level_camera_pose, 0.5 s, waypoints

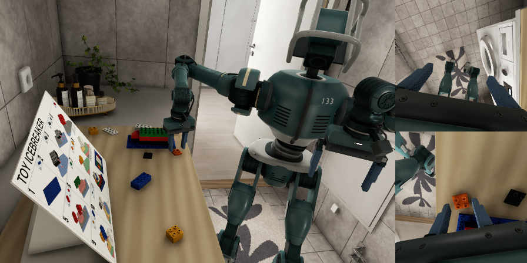R -19 521 876, 0 100 0, -85 0 -52, 44. L 376 339 501, 0 100 0, -95 0 31, 110. Base. Camera 562, 5 45 89, 99 -12 0
R495630469500600500415500448044 L594585375500600500405500531110 B500500500

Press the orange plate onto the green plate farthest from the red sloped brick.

R495633469500600500415500448044
